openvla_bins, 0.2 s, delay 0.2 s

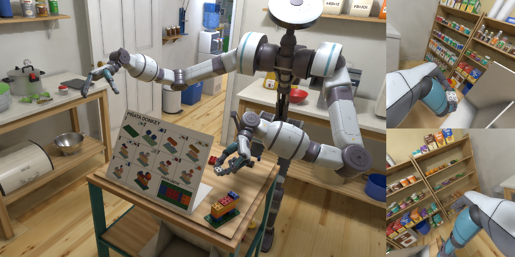R -437 -173 1347, 23 88 -40, -94 10 -32, 119, tips 21 -14 152, 30 130 154, 6 130 155. L 109 157 1102, -77 63 -8, -44 -44 79, 13, tips 21 -34 153, 23 -80 154, 9 -56 79. Base. Camera 1628, 6 -89 -45

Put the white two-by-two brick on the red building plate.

128 128 128 128 128 128 255 128 128 128 128 128 128 128 128 128 120 145 96 127 116 122 0 128 128 128 128 128 128 128 128 128 128 128 128
